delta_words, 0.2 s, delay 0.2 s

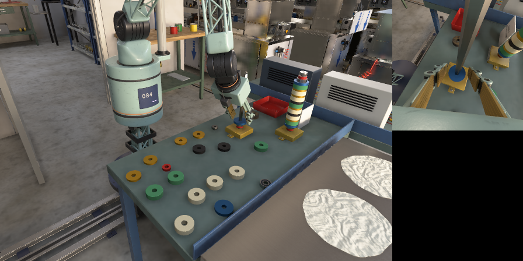R 204 526 989, 34 82 46, 81 0 -59, 71. Camera 609, 1 52 85, 100 -2 0

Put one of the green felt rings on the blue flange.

R left 9 up 11 near 52 tipaway 0
